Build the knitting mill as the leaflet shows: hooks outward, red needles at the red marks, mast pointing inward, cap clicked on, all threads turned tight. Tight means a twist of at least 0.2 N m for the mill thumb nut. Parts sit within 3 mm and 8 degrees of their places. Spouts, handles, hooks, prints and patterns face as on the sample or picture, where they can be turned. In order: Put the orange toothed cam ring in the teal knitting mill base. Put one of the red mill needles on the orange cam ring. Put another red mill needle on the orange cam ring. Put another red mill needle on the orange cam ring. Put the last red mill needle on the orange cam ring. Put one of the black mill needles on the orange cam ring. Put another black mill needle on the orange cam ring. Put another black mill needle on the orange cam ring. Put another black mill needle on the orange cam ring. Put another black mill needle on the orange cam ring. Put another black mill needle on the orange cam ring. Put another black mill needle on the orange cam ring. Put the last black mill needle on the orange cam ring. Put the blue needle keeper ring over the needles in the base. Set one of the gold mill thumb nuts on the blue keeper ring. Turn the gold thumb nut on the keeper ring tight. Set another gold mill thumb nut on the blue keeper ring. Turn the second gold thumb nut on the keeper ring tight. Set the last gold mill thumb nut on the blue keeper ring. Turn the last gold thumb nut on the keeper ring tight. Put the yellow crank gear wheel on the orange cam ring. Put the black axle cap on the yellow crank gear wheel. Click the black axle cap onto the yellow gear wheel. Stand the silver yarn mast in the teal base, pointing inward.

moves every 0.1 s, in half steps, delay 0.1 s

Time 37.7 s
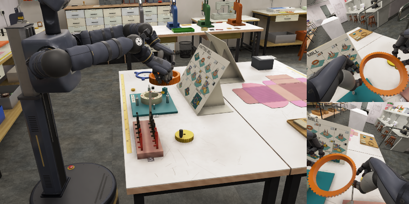C525 R506605529505594533599500485007t513531623i515563625m506544572r491541564l479539559e422563457 L511605567498594466400501510008t512469624i515437625m507456573r491460564l479460558e462573658

R436512634503520501500 L461512620499522503500e446522620
R438524633500520500500 L463524616500522500500e438526611
R440542626500518500500 L464542611500520500500e431534604
R446560615500516500500 L465560601499518503500e429536590
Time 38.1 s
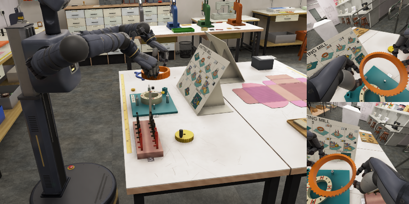C525 R493609556510594532596500470007t513531623i515563625m506544572r491541564l479539559e434555470 L504609593493594467403501524008t512469624i515436625m507456573r491460564l479460558e451578684

R457586592503514501500 L471586578499516503500
R469604567503510501500 L478606555500512500500
R483600537 L487602527
R495584515e528544529 L493584507
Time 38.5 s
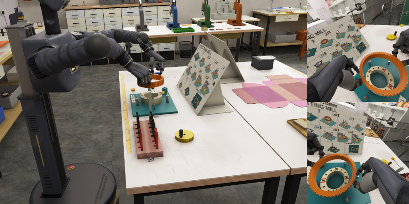C525 R485628573513594532593500462007t513531624i515563625m506544572r491541564l479539559e449558489 L499628609489594468406500533008t512469624i515436625m507456573r491460564l479460558e437587699

R499558506 L495558496
R499534503 L494536494
R499516503 L495516496498502501500
hold
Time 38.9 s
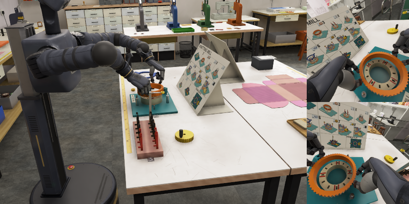C525 R484639574513594532592500462008t513531624i515563625m506544572r491541564l479539559e453565493 L498639610489594468406500534008t512469624i515436625m507456573r491460564l479460559e435593700

L497500495
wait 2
R504504502 L498504494501500502500
R507508500501500502500 L500508493
R506510498502500503500 L502510492502500503500
